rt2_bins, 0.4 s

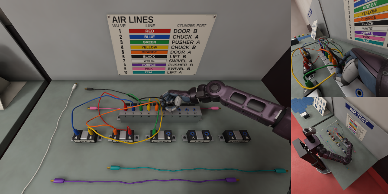R 452 -74 81, -43 65 -62, 82 57 2, 3, tips 15 28 90, 15 49 91, 6 38 52, -9 37 47, -18 35 42. Base. Head 0 50. Camera 128 -1 536, 64 0 -77, 0 -100 0

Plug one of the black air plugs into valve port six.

0 128 127 118 133 120 128 255 128 128 128 128 128 128 128 128 128 128 128 128 128 128 128 128 128 128 128 128
